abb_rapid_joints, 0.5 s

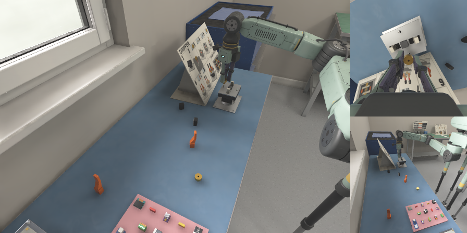R joints 84 96 -81 89 95 -99 -158, 655 -351 133, 0 0 -100, 28 96 0, 22. Torso joints 616. Base. Camera 405 480 627, 41 -63 -66, -85 -53 -2
MoveAbsJ [84.0,95.6,-80.6,88.9,95.4,-99.3,-158.0], vmax, fine, tool0;
g_MoveTo 22.0;
Set_torso [616.5];
Set_base [0.0,0.0,0.0];

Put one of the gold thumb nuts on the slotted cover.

MoveAbsJ [84.0,94.1,-81.6,89.4,94.2,-98.5,-157.9], vmax, fine, tool0;
g_MoveTo 0.0;
Set_base [-0.1,0.1,0.0];
